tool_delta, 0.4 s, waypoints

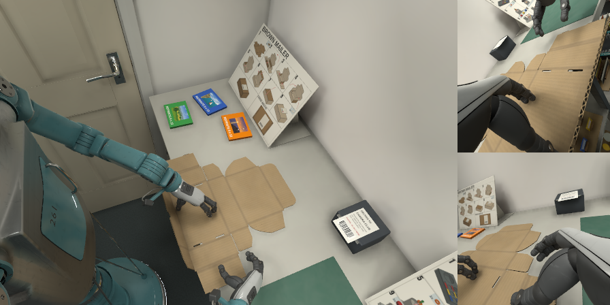R 39 863 273, -38 54 75, 91 5 42, 69, tips 15 5 125, 21 89 125, 4 89 125. L -91 906 454, 4 100 0, -99 3 17, 95, tips 15 9 124, 21 -98 126, 4 -105 125. Base. Camera 1781, 2 79 61, 100 -2 0

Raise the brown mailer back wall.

R489524513504505506501t500500500i500500500m500500500 L499505506535479500484t500492502i500501501m500504500 B500500500
